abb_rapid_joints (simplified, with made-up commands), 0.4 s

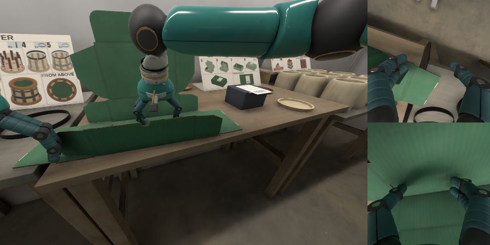R joints 82 35 -66 96 48 -85 -7, 549 -37 802, 38 0 -92, 12 99 5, 87, tips 0 -53 145, 12 50 146, -12 50 146. L joints 119 72 -122 120 95 -49 -6, 408 227 817, -3 -7 -100, -34 94 -5, 85, tips 0 52 146, 12 -50 146, -12 -50 147. Torso joints 434. Base. Head -15 31. Camera 189 -23 993, 83 -22 -51, -26 -97 0
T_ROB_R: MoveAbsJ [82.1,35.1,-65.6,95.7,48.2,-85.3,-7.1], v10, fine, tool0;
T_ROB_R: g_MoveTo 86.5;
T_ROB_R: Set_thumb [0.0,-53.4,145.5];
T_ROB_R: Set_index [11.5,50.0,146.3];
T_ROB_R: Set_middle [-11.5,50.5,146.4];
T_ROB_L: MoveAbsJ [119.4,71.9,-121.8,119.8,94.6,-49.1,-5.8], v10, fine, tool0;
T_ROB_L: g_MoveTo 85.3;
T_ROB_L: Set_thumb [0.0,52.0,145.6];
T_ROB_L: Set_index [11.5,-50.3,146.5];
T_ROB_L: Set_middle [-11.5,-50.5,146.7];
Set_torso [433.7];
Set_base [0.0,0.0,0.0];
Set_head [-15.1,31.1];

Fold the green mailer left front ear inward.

T_ROB_R: MoveAbsJ [81.6,35.0,-65.9,95.1,47.9,-84.5,-7.4], v20, fine, tool0;
T_ROB_R: g_MoveTo 71.2;
T_ROB_R: Set_thumb [0.0,-48.5,145.5];
T_ROB_R: Set_index [11.5,47.0,147.0];
T_ROB_R: Set_middle [-11.5,50.8,146.4];
T_ROB_L: MoveAbsJ [117.4,60.7,-116.7,103.1,110.0,-54.6,-16.4], v200, fine, tool0;
T_ROB_L: g_MoveTo 85.5;
T_ROB_L: Set_thumb [0.0,51.8,145.6];
T_ROB_L: Set_index [11.5,-51.0,146.8];
T_ROB_L: Set_middle [-11.5,-50.4,146.6];
Set_torso [432.8];
Set_base [0.2,-0.1,0.0];
Set_head [-14.9,31.0];
